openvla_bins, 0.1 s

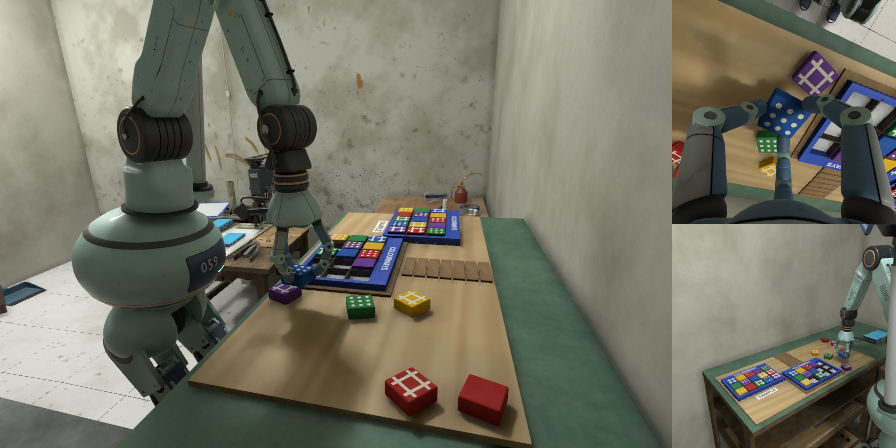R -69 83 692, 4 96 28, 45 -27 85, 48, tips 0 -30 145, 29 15 146, -29 16 146. Base. Camera 366, -5 -96 -29

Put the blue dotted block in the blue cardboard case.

131 122 145 128 123 127 59 128 128 128 128 128 128 128 128 128 128 128 128
